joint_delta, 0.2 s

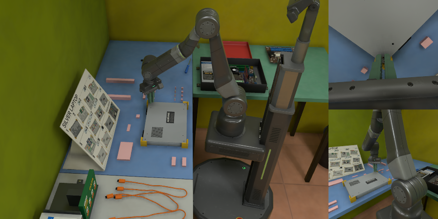R joints -8 29 98 0 52 43, 487 -3 51, 0 0 -100, 57 82 0, 5. Torso joints 373. Base. Camera 96 1314 1151, 18 -74 -65, -97 -24 0

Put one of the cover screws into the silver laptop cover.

R500503501500496500502 B500500500
